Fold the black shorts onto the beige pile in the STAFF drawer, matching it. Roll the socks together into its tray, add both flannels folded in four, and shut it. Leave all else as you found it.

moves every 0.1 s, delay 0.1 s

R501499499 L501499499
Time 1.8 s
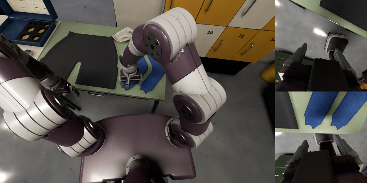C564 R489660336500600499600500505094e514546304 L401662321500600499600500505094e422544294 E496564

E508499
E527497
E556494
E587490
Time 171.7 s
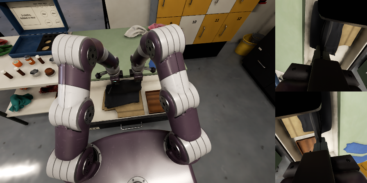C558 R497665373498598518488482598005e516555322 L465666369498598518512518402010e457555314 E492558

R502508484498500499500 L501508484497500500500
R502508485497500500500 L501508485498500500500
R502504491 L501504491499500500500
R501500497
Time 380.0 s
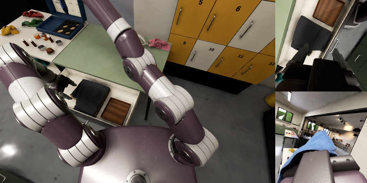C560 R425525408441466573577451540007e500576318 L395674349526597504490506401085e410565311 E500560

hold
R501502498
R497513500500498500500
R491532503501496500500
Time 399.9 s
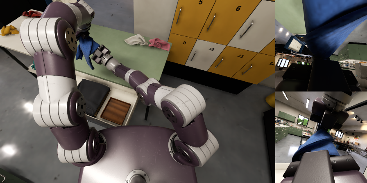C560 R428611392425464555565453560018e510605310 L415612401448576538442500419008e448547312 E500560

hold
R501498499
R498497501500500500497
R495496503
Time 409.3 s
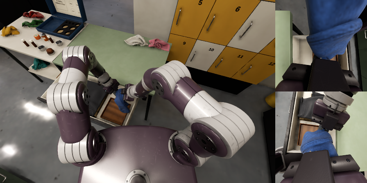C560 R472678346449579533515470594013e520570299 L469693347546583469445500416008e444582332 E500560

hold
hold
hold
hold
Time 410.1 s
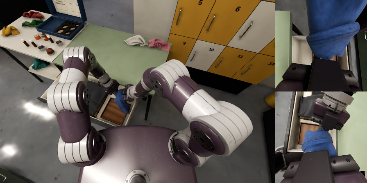C560 R472678346450580533514470594013e520570300 L468693348547583469446500416008e444583333 E500560

hold
hold
hold
R500499499500500500513
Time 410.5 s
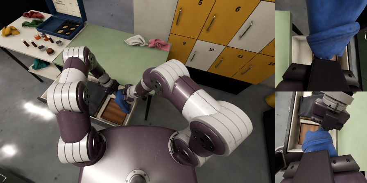C560 R472678346450580533514470594013e519570300 L468693348547583469446500416008e444583333 E500560

hold
hold
R501499499
hold
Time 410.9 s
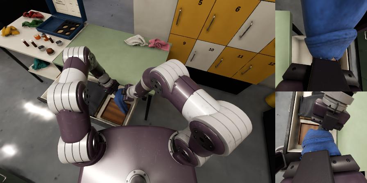C560 R472678346450580533514470594026e519570300 L468693348547583469446500416008e444583333 E500560

hold
hold
hold
hold
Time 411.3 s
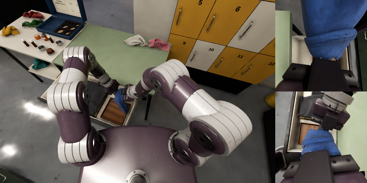C560 R472678346450580533514470594026e519570300 L468693348547583469446500416008e444583333 E500560

hold
hold
hold
hold
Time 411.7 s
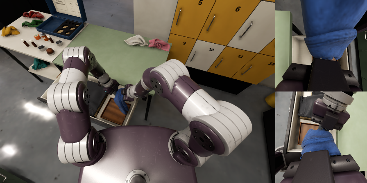C560 R472678346450580533514470594026e519570300 L468693348547583469446500416008e444583333 E500560

hold
hold
hold
hold
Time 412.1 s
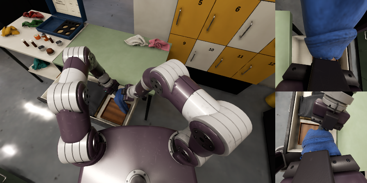C560 R472678346450580533514470594026e519570300 L468693348547583469446500416008e444583333 E500560

hold
hold
hold
hold
hold
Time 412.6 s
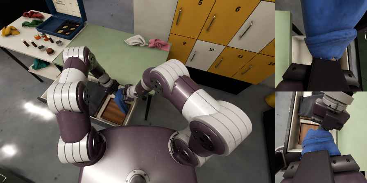C560 R472678346450580533514470594026e519570300 L468693348547583469446500416008e444583333 E500560

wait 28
R501499499500500500490
R501499499500500500490
R500499499500500500494
hold
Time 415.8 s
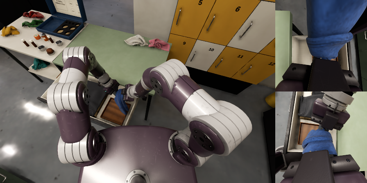C560 R472678346450580533514470594016e519570300 L468693348547583469446500416008e444583333 E500560

hold
hold
R501499499501500500514
hold
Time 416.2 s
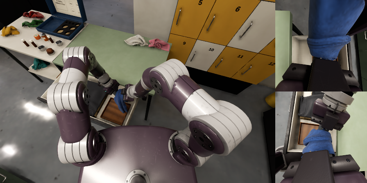C560 R472678346450580533514470594012e519570301 L468693348547583469446500416008e444583333 E500560

hold
hold
hold
hold
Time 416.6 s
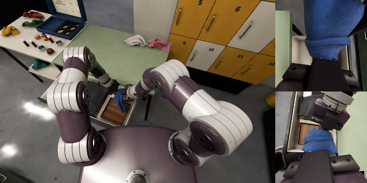C560 R472678346450580533514470594026e519570300 L468693348547583469446500416008e444583333 E500560

hold
hold
hold
hold
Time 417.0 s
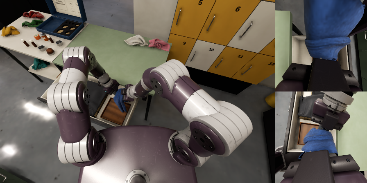C560 R472678346450580533514470594026e519570300 L468693348547583469446500416008e444583333 E500560

hold
hold
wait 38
R501499499500500500490
R501499499500500500490
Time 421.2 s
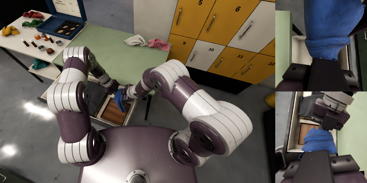C560 R472678346450580533514470594026e519570300 L468693348547583469446500416008e444583333 E500560

R500499499500500500490
hold
hold
hold
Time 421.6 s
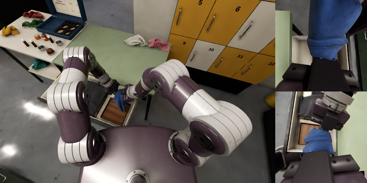C560 R472678346450580533514470594012e519570300 L468693348547583469446500416008e444583333 E500560

hold
hold
hold
hold
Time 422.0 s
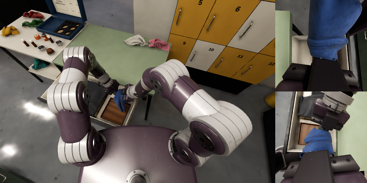C560 R472678346450580533514470594012e519570300 L468693348547583469446500416008e444583333 E500560

hold
hold
hold
hold
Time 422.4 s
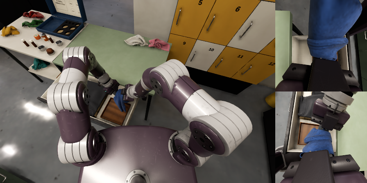C560 R472678346450580533514470594012e519570300 L468693348547583469446500416008e444583333 E500560

hold
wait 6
R502498498500500500516
R503496497
R503496497
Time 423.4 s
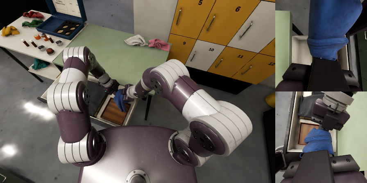C560 R472678346450580533514470594016e519570300 L468693348547583469446500416008e444583333 E500560

R503496498
R503495498
R503495498500500500490
R503496497500500500490
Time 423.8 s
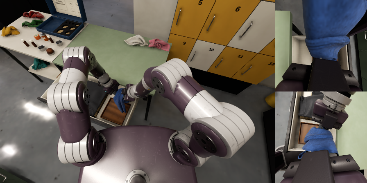C560 R473676345450580533514470594028e520568299 L468693348547583469446500416008e444583333 E500560

R503496497500500500510
R502496498
R502495498500500500490
R503495498500500500490
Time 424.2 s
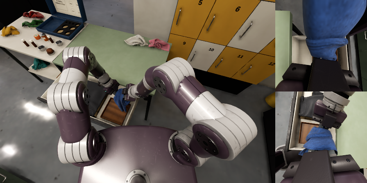C560 R474675345450580533514470594027e521567299 L468693348547583469446500416008e444583333 E500560

R503496498500500500508
R503496497
R503496497500500500490
R503496498500500500490
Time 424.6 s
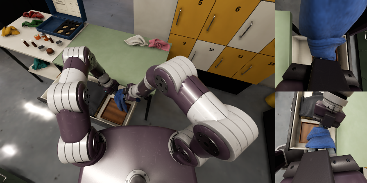C560 R475673344450580533514470594028e522565298 L468693348547583469446500416008e444583333 E500560

R503496498500500500497
R502497498
hold
hold
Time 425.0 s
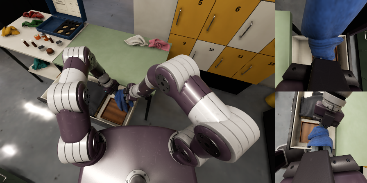C560 R476672343450580533514470594014e522563298 L468693348547583469446500416008e444583333 E500560

hold
hold
hold
hold
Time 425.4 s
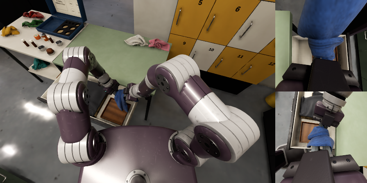C560 R476672343450580533514470594014e522563298 L468693348547583469446500416008e444583333 E500560

hold
hold
hold
hold
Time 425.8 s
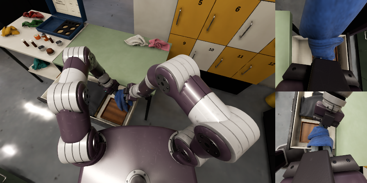C560 R476672343450580533514470594014e522563298 L468693348547583469446500416008e444583333 E500560

hold
hold
hold
hold
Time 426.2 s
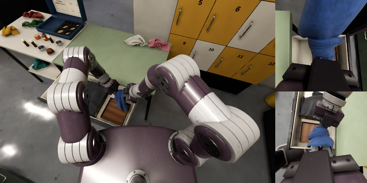C560 R476672343450580533514470594014e522563298 L468693348547583469446500416008e444583333 E500560

hold
hold
R500498499 L501498499
R500494499 L501493499
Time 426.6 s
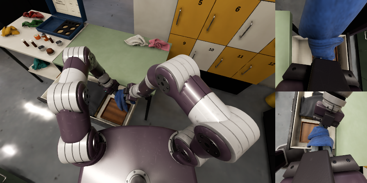C560 R476672343450580533514470594014e522563298 L468693348547583469446500416008e444583333 E500560

R501487499e499487502 L500487499e499487503
R501480499e499481502 L500481498e499480505
R500476499e500477501 L501476499e500477502
R501473498e501474500 L501472499e500475499
